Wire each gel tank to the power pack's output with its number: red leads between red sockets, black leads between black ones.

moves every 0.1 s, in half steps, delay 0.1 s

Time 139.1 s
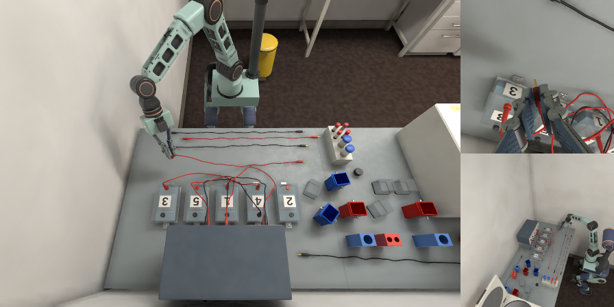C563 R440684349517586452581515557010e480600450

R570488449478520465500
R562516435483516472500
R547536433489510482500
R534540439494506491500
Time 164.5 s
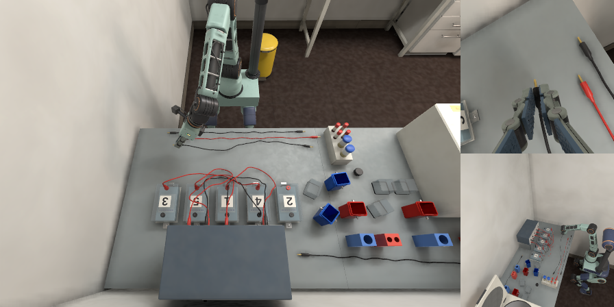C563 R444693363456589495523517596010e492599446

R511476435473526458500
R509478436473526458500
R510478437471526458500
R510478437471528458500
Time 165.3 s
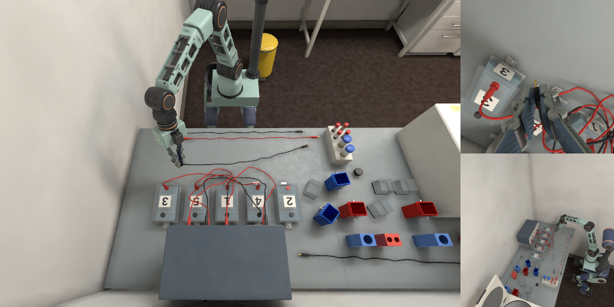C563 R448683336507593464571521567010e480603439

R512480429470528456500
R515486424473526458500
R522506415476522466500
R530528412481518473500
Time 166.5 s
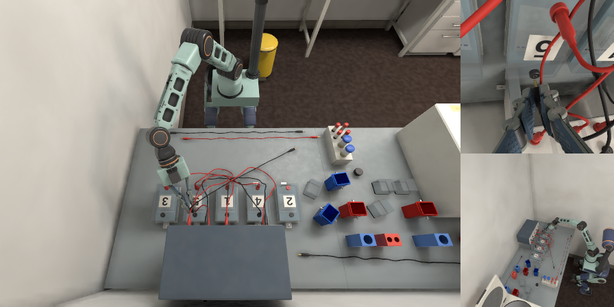C563 R462689295529571435591500541010e471617419

hold
hold
hold
hold
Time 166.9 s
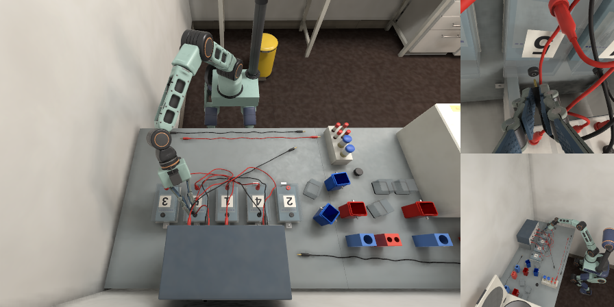C563 R462689295529570435591501541010e471617419

R502508498
R502514498
R502518500
R500516500
R500520500
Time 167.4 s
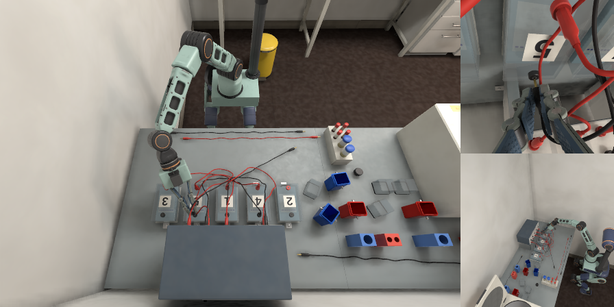C563 R462692294529570435591501541010e470617419

R500528500
R500546500
R500558500
R500556500
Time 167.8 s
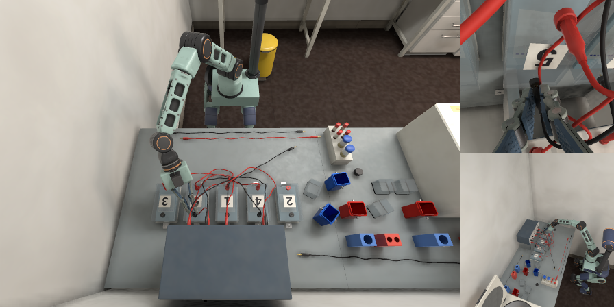C563 R462695295529569433591501541010e468618419

hold
hold
R500526500
R500508500
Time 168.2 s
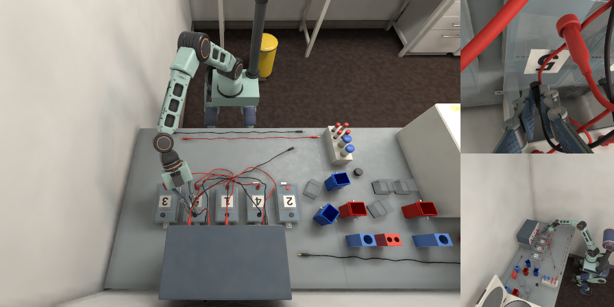C563 R462696295530568433591501541010e468618419

R500500500
R500496500
hold
R500496500
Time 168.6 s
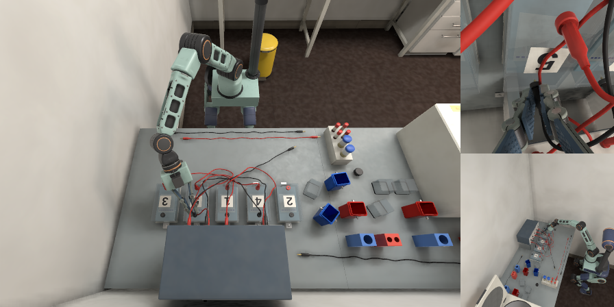C563 R462696294529570435591501541010e469618418

hold
hold
R500496500500500500514
hold
hold
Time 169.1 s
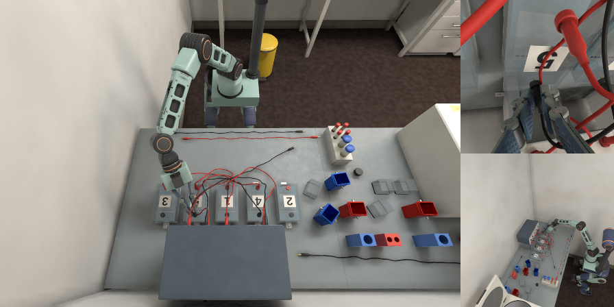C563 R462695294529570435591501541022e470618418

hold
hold
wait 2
R493478517
R484454537
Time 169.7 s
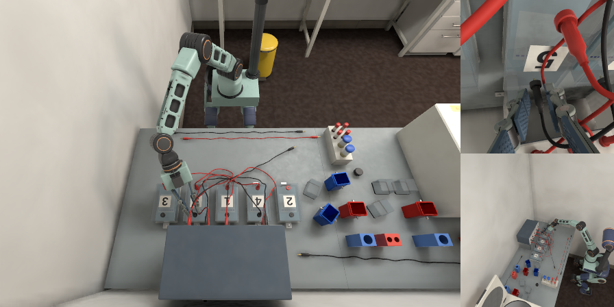C563 R462694296529571435591500541024e470617420

R475432553
R474424561500498500500
R480414574500494500500
R500418583502488502500
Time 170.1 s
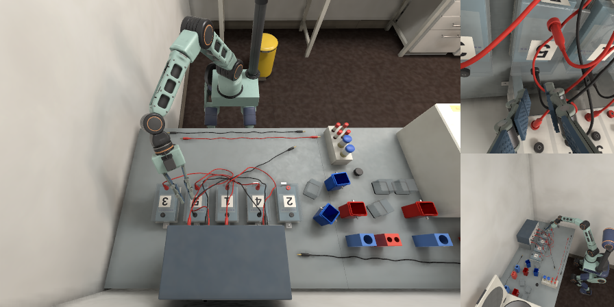C563 R457677309530570435590501543024e472609432

R548454579503476504500
R593492567503464504500
R618518559503456504500
R621524554503454506500
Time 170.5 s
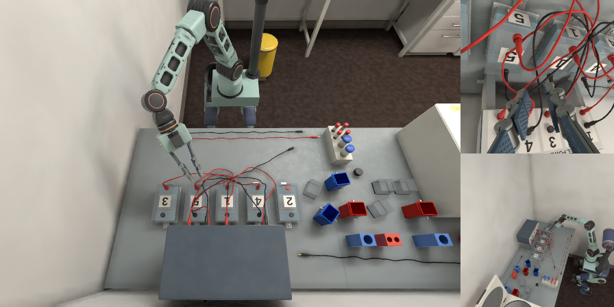C563 R472673324541572444578503562024e478603442

R623528554503452506500
R623528554503452506500
R619526553503452504500
R621524554503452504500
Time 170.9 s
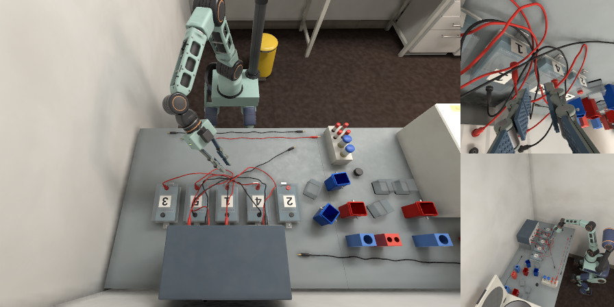C563 R499678336555575462552505585024e483601443

R619526555503452506500
R619526555503452506503
R619526553505452505500
R617526553503454506500
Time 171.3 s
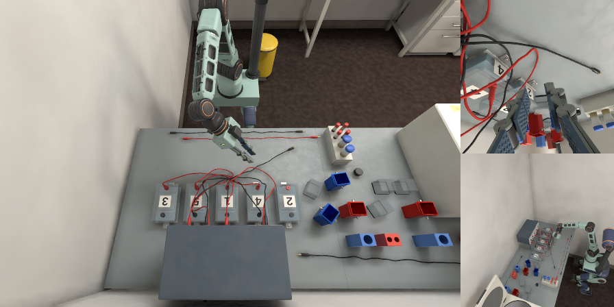C563 R524684348561578485519504598027e486601441

R619526555503454506500
R617526553503454504500
R614528551503456504500
R608532551501460504500
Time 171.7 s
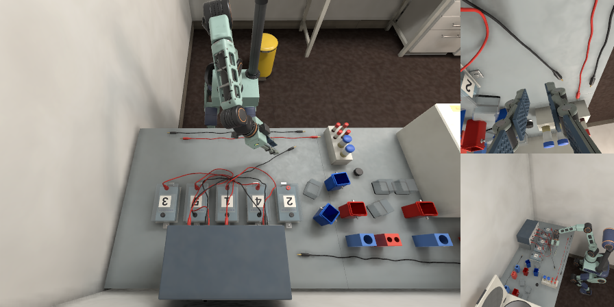C563 R550690359559580507484503599027e490603435

R593540545501464504500
R575548534503470504500
R553552523502476502500
R533548515500484500500
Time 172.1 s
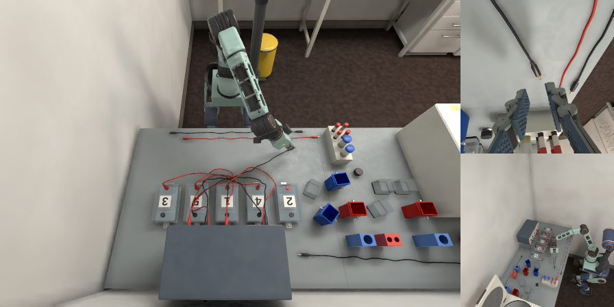C563 R567700367553582522462501592027e495608425

R514530508500492500500
hold
hold
hold
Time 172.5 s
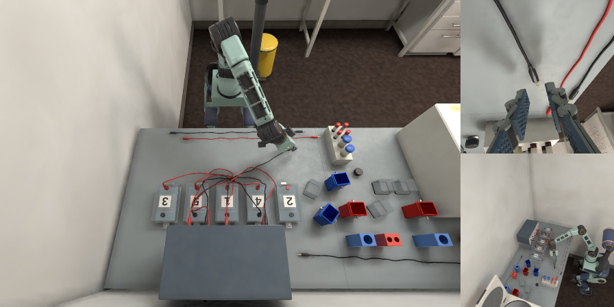C563 R569704368552582524458500591027e495610422

R502524500500498500496
R504546501
R504544501500498500500
R500522500
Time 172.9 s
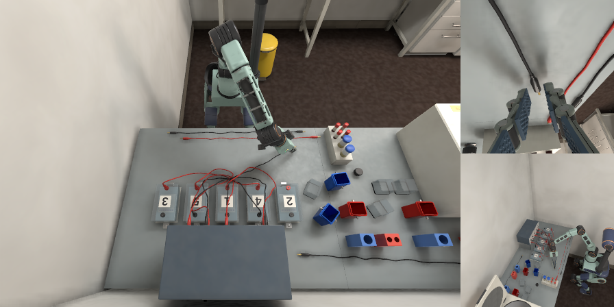C563 R569711369552582524457500590023e495612419

R498512500
R500508500
R500506500
R500506500500500500490
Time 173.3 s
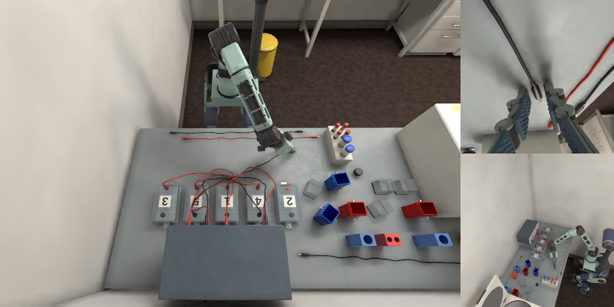C563 R569712368552582524457501590023e495612418

R500506500500500500490
R500506500500500500490
R502504498498500500486
hold
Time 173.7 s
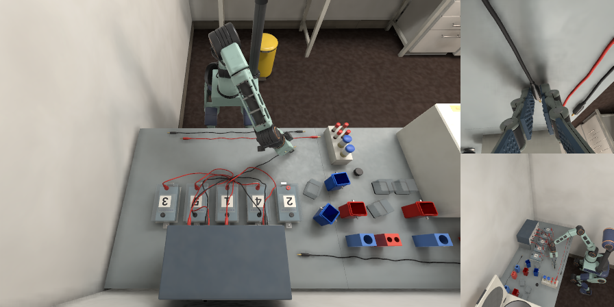C563 R569712369552582524457501590011e495612418

hold
hold
hold
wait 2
R486478492500508500500
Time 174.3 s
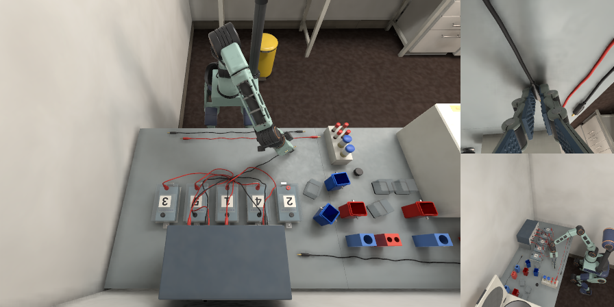C563 R569712369552582524457501590010e495612418

R469452483500518500500
R452428478500526500500
R440422470500534500500
R418426459500542500500
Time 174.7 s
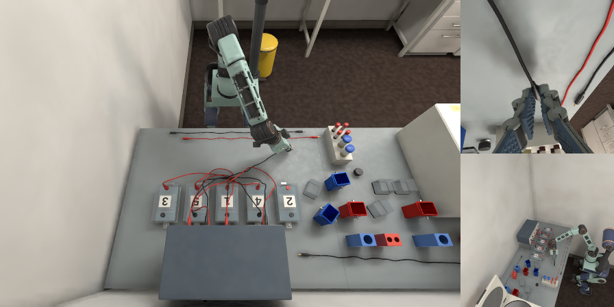C563 R562701365555582516471501596010e492606429

R403436454502548500500
R394448449502552500500
R392454447500556500500
R392458449500558500500
